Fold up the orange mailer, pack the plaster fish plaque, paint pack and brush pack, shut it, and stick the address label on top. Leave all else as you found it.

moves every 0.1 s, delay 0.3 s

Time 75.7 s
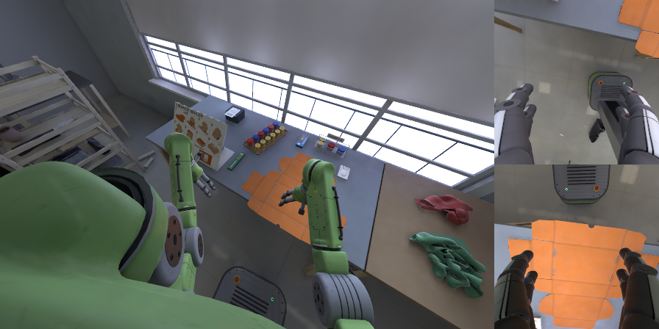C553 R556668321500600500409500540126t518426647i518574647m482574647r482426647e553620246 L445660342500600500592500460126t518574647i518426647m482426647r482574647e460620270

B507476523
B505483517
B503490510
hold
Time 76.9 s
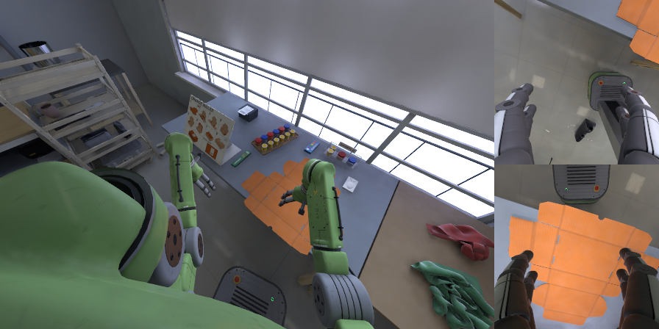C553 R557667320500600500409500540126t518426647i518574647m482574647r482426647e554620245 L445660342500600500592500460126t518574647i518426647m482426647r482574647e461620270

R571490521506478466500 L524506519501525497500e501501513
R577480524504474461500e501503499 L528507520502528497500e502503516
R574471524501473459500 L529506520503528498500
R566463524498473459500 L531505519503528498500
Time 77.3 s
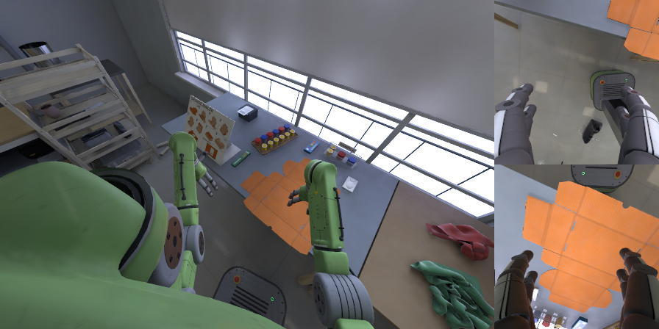C553 R570667325519598506405516528126t518426647i518574647m482574647r482426647e554621245 L450661346501600501584499446126t518574647i518426647m482426647r482574647e460621272

R558457524496474458500 L531504518503528497500
R547453525493474458500 L532504517503528497500
R536451525490475458500 L533504516503528498500
R526451526488476458500 L534503516503528498500
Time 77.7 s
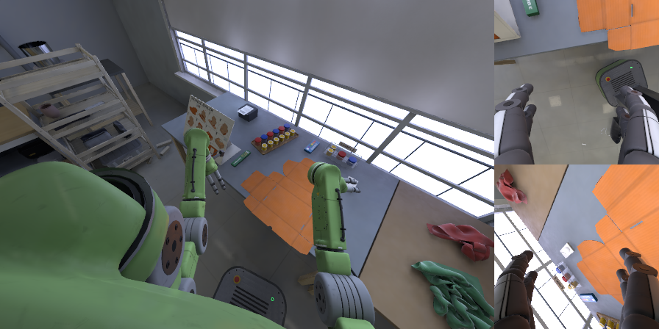C553 R601656336562575524424565495126t518426647i518574647m482574647r482426647e555621245 L462663354505600502556499417126t518574647i518426647m482426647r482574647e462622279

R517453526486477459500 L535503515504528497500
R506455527485477459500 L536502514504528497500
R498459527484478459500 L537501512504528498500
R489466527482479459500 L537500511504528498500
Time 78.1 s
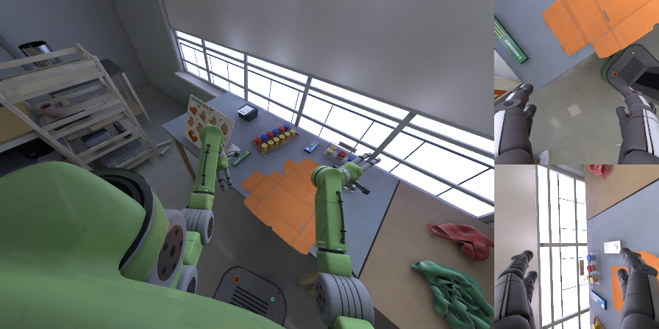C553 R618636347583536543478591466126t518426647i518574647m482574647r482426647e556624244 L475666362509600502518501402126t518574647i518426647m482426647r482574647e464624286

R483472527481479459500 L537500510505527498500
R476480526480480460500 L536500509505527498500
R471486524480480460500 L535499508506527498500
R467492522480480460500 L533498507506527498500
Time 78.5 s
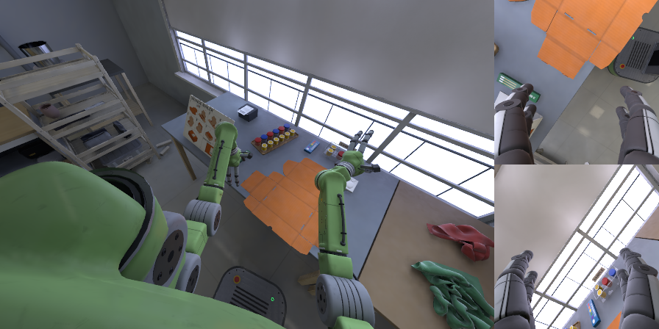C553 R618618360577502564542574448126t518426647i518574647m482574647r482426647e557625244 L491666368513599503477506403126t518574647i518426647m482426647r482574647e469624293

R465498520480481459500 L531498507507527498500
R463504517481481459500 L529497506507527498500
R462508514481481459500 L526497506508526498500
R463514510481481459500 L523497506508525498500
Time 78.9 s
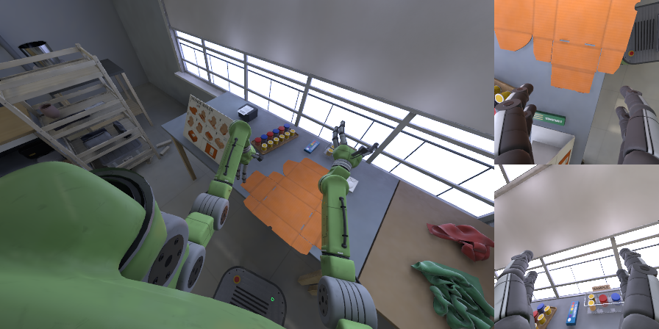C553 R606612371552486584585522452126t518426647i518574647m482574647r482426647e557624242 L505667372516599504442513420126t518574647i518426647m482426647r482574647e474624297

R465518505481481459500 L520497506508524499500
R469521500481482459500 L518497506509524499500
R474524496481482459500 L516496507510523499500
R480528491481482459500 L515496507510523499500
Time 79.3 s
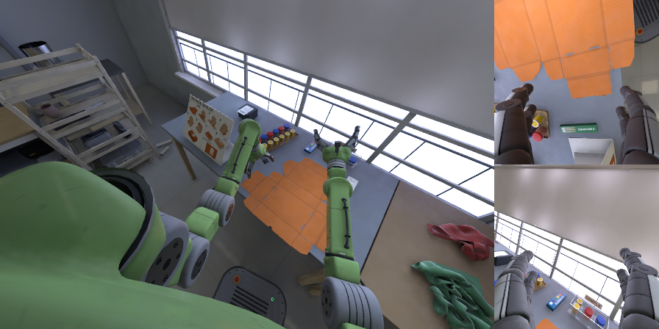C553 R589615378520490597588459477126t518426647i518574647m482574647r482426647e558621241 L517666375521597508417522449126t518574647i518426647m482426647r482574647e478625301

R486530487480482459500 L515496507510523500500
R493533482480482460500 L516496506510523500500
R501534477479483460500 L516495506511523500500
R509536471478483461500 L515495506511523501500
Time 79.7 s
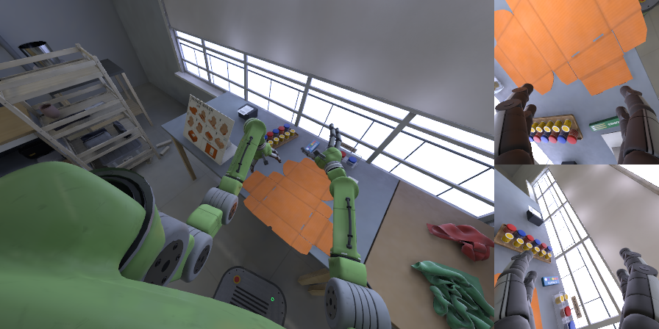C553 R578626377495512599550415513126t518426647i518574647m482574647r482426647e559618240 L524665379525596512405527483126t518574647i518426647m482426647r482574647e480625302

R516536466476484462500 L515495506511523501500
R525534460474484463500 L515495507512522501500
R532531455472484464500 L515495507512522502500
R538526449470485466500 L515495506513522503500
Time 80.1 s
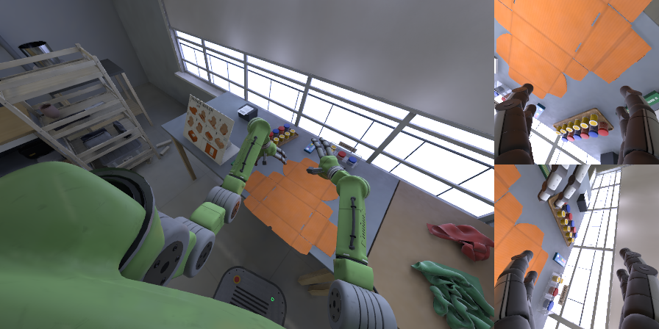C553 R578642367489546588489411545126t518426647i518574647m482574647r482426647e559615239 L531663382529594517405526519126t518574647i518426647m482426647r482574647e482625303

R541520445469486468500 L515494506512522503500
R537512451473490474500 L512496504510518502500
R527505462480493482500e501496502 L509495503508513501500e503504503
R514502478488497490500 L504498500
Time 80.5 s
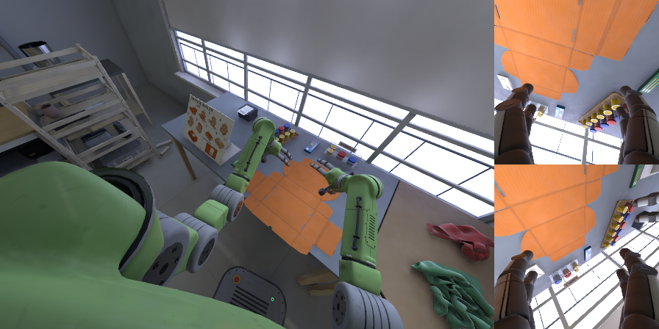C553 R591656349504578563439453563126t518426647i518574647m482574647r482426647e560613238 L538661386533592523417517552126t518574647i518426647m482426647r482574647e484626305

L501498500502502500500
R500499499
R499499500
hold
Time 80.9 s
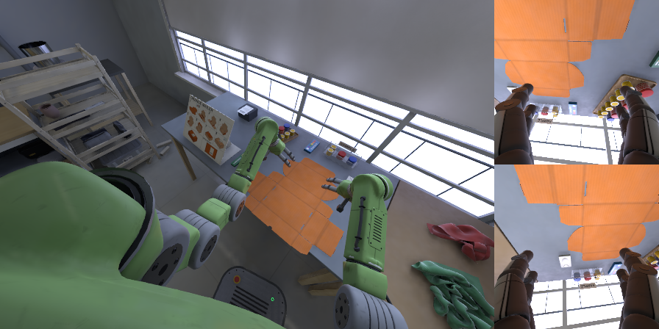C553 R604660332522589539423491563126t518426647i518574647m482574647r482426647e560611236 L542659388535590526428508569126t518574647i518426647m482426647r482574647e486626305

hold
R498499499
L499498498
hold
hold
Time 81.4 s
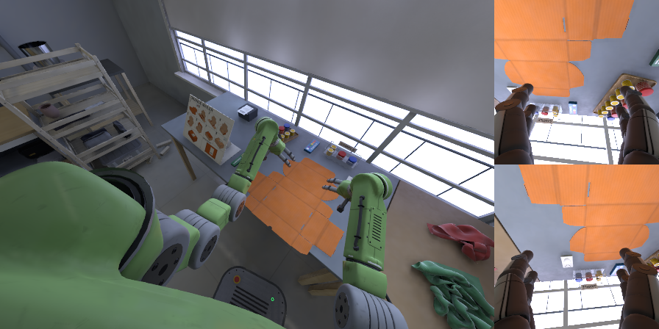C553 R604660332523590538423492564126t518426647i518574647m482574647r482426647e560611237 L542660388536590527428508569126t518574647i518426647m482426647r482574647e486626305

hold
R499501499e501504502 L499501499
R499506499e501510502 L499506499e500506501
R499514499e501517501 L499514499e500513501
R499521499e501521501 L500521499e500519501
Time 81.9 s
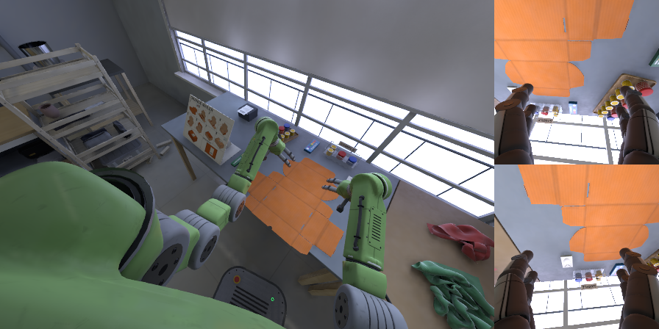C553 R603660332523589538423492564126t518426647i518574647m482574647r482426647e560611237 L541659387536590527428508569126t518574647i518426647m482426647r482574647e486626305

R499527499e501524501 L500527499e500524501
R500527499e501525501 L500526499e500524501
R500525499e501525501 L499524499e500524501
R500523499e501524501 L499523499e500523501
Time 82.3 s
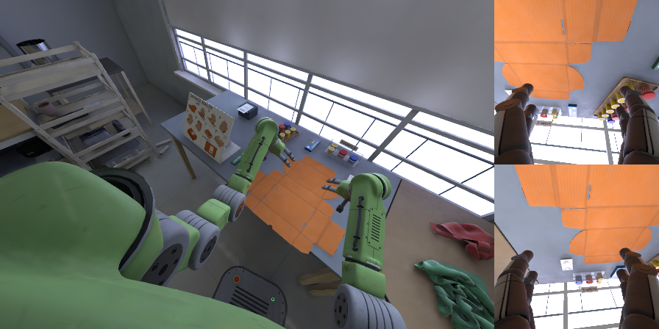C553 R603660332523589538423492564126t518426647i518574647m482574647r482426647e560612237 L541660387535590527428508569126t518574647i518426647m482426647r482574647e486626305

R499522499e501523501 L499522499e500522502
R499521499e501522501 L500521499e501521502
R499520499e501522501 L500520499e501521502
R500520499e501522501 L499520499e501521502
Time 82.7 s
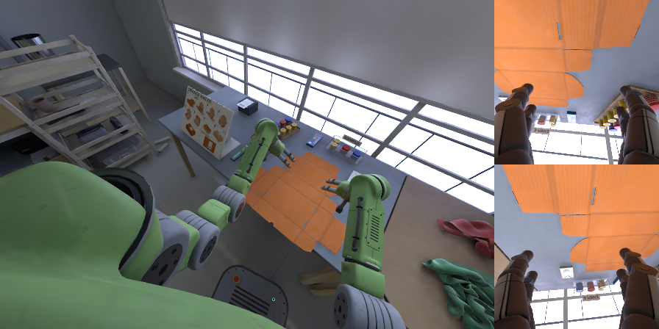C553 R603661332523590538423492564126t518426647i518574647m482574647r482426647e560612237 L541661387536590527428508569126t518574647i518426647m482426647r482574647e485627305

R500517499e501521502 L499518499e501521502
R500511499e501515502 L499511499e501515503
L500503499
R499500499
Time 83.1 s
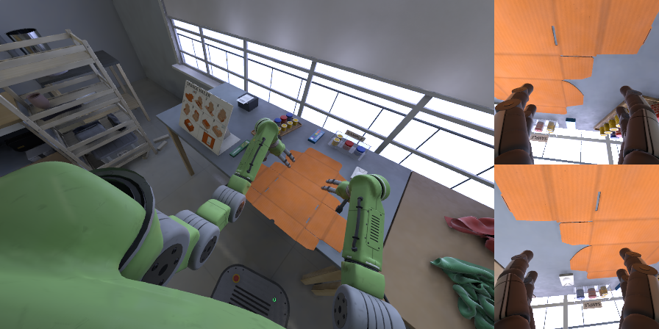C553 R603661332523589538423492564126t518426647i518574647m482574647r482426647e560612237 L541661387535590527428508569126t518574647i518426647m482426647r482574647e485627305

hold
hold
hold
R496514505500499500500e501511505 L505515496e500501501
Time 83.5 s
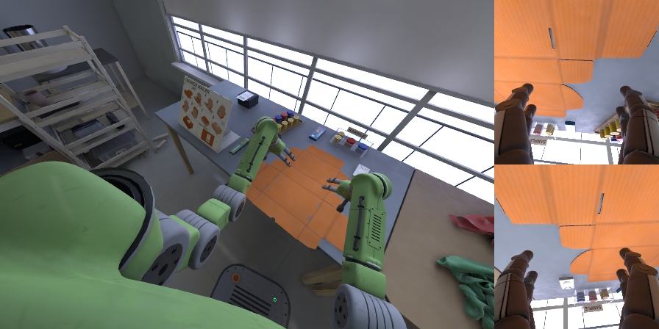C553 R603660332523589538423492564126t518426647i518574647m482574647r482426647e560611237 L541659387536590527428508569126t518574647i518426647m482426647r482574647e486626305

R492528509e501510505 L510529492e502509493
R491532510e501523507 L510533491e501507494
R493526507 L508527493
R495519504 L504520494
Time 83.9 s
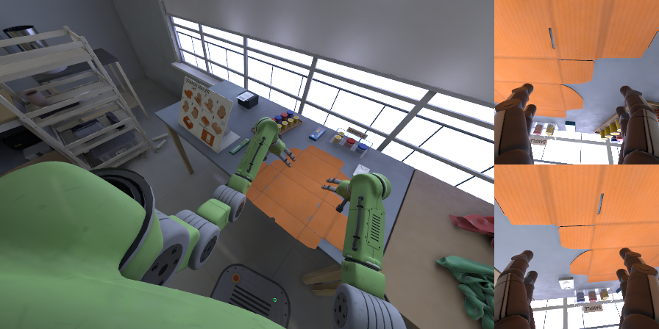C553 R603662333523590538423492564126t518426647i518574647m482574647r482426647e560613237 L542661387536590527428508569126t518574647i518426647m482426647r482574647e486627305

R496513500 L500514495
R494507496 L496507494
R492503493 L494503491
R490502490 L492502488
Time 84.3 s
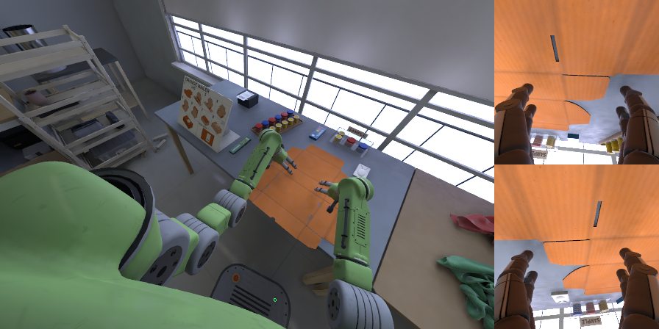C553 R600672336522590538423492563126t518426647i518574647m482574647r482426647e559619239 L546672384535590526428508569126t518574647i518426647m482426647r482574647e486629301

R488502487 L489502487
R485501483t502502501 L485502484
R482501479500501501500 L482501481t502498501
R480501477 L481501479498500499500t502497501
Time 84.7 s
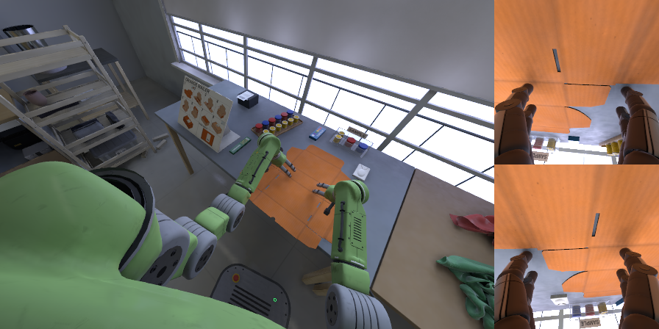C553 R597674335523589538423493563126t517425646i518574647m482574647r482426647e558619237 L544674382535589527428507570126t517575646i518426647m482426647r482574647e484631298

R480502478t502502501 L482501480
R484502482t502502501 L484502483t502497501
R488502487t502503501 L488502487499500500500
R494502493
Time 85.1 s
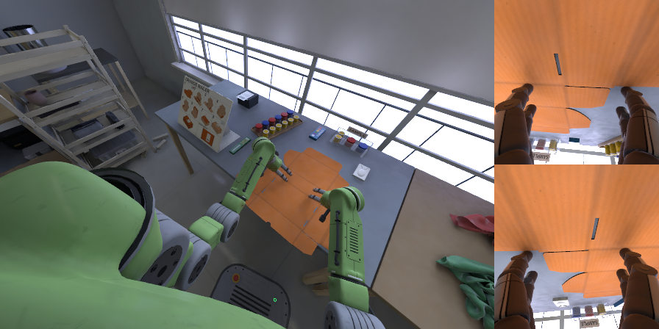C553 R591674327523589538423493563126t518425646i518574647m482574647r482426647e555619229 L538674375536589527429507570126t518575646i518426647m482426647r482574647e480635291

R497502497 L497502497
hold
Rt501503501
R499501498 L499502499
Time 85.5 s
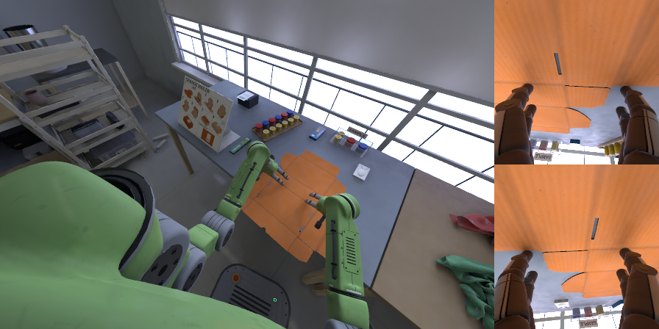C553 R586674322523589538423493563126t519425647i518574647m482574647r482426647e554619223 L534674370536589527429507570126t518574646i518426647m482426647r482574647e477637287

R500496499t501504501 L499497499
R501490500501501502500e501500502 L501491498
R505479502500504505500t500501500e503501509 L505480491500499499500
R511473503498506509500t499498500e507501519 L510474481502497498500t499501500
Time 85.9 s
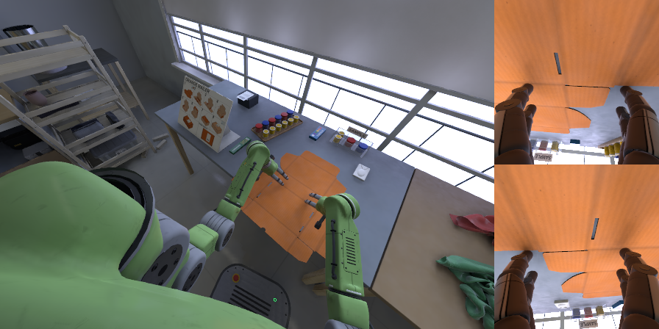C553 R586673322523590538423493563126t519426647i518574647m482574647r482426647e553619223 L534673370535590527429507570126t519574646i518426647m482426647r482574647e477637287

R518479504497510515500e513500529 L510480467506492497500e500500491
R523490505496513521500e520496535 L507491457510488496500e483512454
R526496506495515524500e526493538 L504499450514485495500e472515444
R528497506494516525500t500500499 L502502448515483494500e465514446
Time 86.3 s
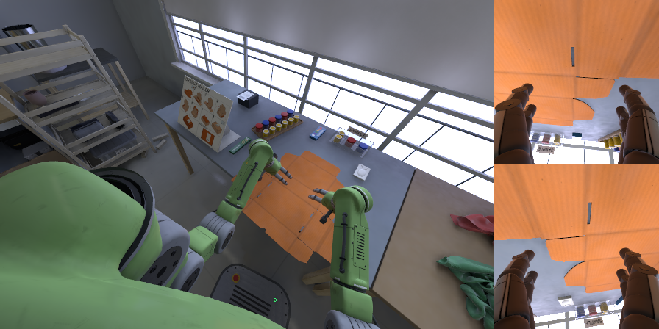C553 R589665323517592535428487568126t519427647i518574647m482574647r482426647e555619226 L536665364536589530427507568126t519573647i518426647m482426647r482574647e477636285

R527499505494516525500 L501505447515482494500
R527499505495515524500 L501505448515482494500
R527501505495515524500t500499500 L502507451514483495500
R527500506495516525500 L502509456513486495500
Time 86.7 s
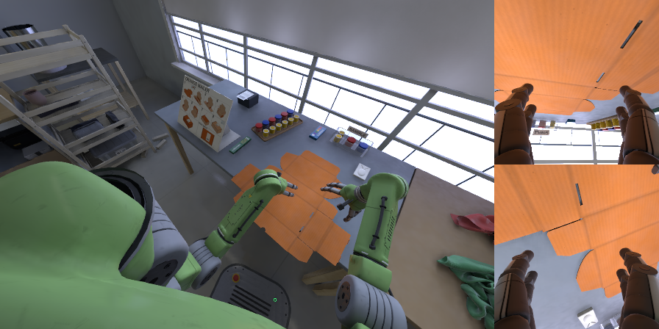C553 R599663326491596527452472583126t518427647i518574647m482574647r482426647e564616241 L538664345532578553413501550126t519574647i518426647m482426647r482574647e467641265

R526500505495516525500e542485524 L502514470509490496500e488500500
R525500504495516524500 L501519483505494497500
R520500502495516524500 L499517493
R514500500495516524500 L499512497
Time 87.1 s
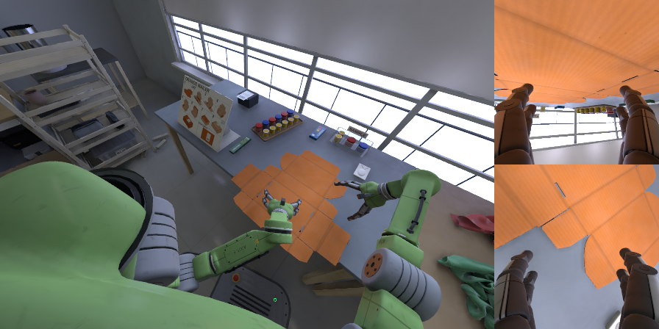C553 R609664328463589524484468593126t518426646i518574647m482574647r482426647e580607253 L539667327522564573404499530126t519574647i518426647m482426647r482574647e454642256

R508500498495516524500 L499506499
R504501496495516524500
R503503495495516524500 Lt501499500
R502503495495516524500 L498503499
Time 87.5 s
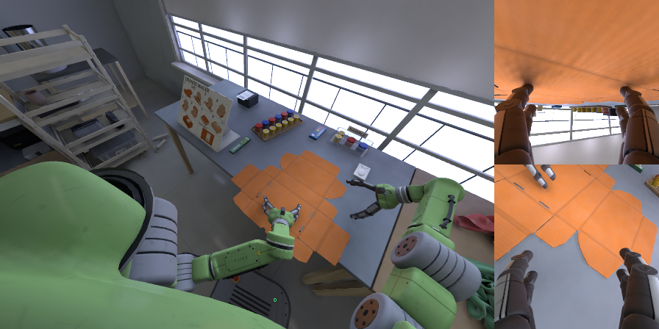C553 R616664329439574529516476596126t518426646i518574647m482574647r482426647e597600260 L539672324521561576403500526126t518574647i518426647m482426647r482574647e452643257

R502503495495516524500 L497502499499501496500t502499500
R501503495495516524500 L496501499498501492500
R500502495495516524500 L495500500497502490500
R500502495495515524500 L495500500497502489500t503498501
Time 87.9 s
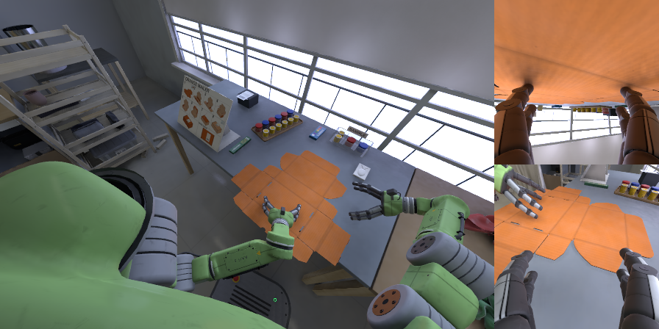C553 R617664327424552540543494590126t518426646i518574647m482574647r482426647e606601261 L539672324521561576403501526126t517575646i518426647m482426647r482574647e452643257

R500503495494515525500 L495500500497503488500
R500503495495515523500 L496502500497504488500t504498501
R499502496497510515500 L496503500498505489500
L496504500498505490500t504496501
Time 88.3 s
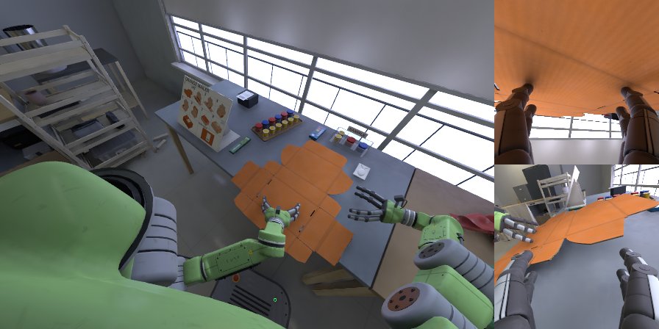C553 R618665326421528554560520578126t518426646i518574647m482574647r482426647e612605258 L538671324531560574405514528126t517575646i518426647m482426647r482574647e446642255

R500499501 L497505501499503492500
hold
Lt504495502
hold
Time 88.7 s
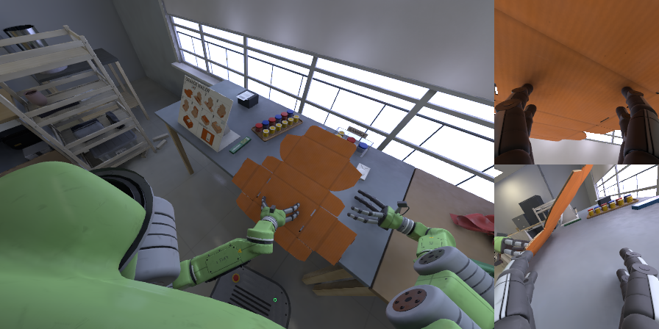C553 R619665325423516562564534569126t518426646i518574647m482574647r482426647e614609256 L537670324542557571409526533126t518576646i518425646m482426647r482574647e440640251

Li500502501
Lt504495502
hold
R500500502 Lt504494503i500503501
hold
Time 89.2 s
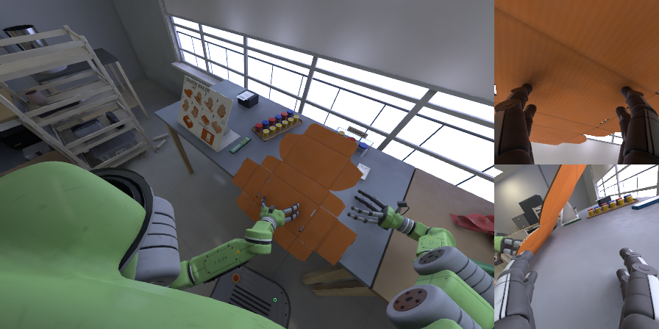C553 R619666325423516562564534569126t518426646i518574647m482574647r482426647e614609256 L537670324542556571409526533126t518575646i518425646m482426647r482574647e439640251

hold
Lt504494502
Li500503501
R493500507e495504501 Lt505493502
R481501517 Li500504502
R472502525e471521503
